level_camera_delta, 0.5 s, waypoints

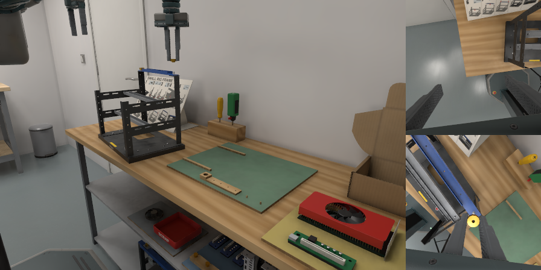R -121 29 1101, 0 100 0, 100 0 -10, 24. L -633 -88 1422, 0 100 0, 70 0 -71, 128. Base. Camera 1219, 0 31 95, 100 0 0

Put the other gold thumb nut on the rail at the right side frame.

R501533499500500500477 L500500500500500500500 B500500500
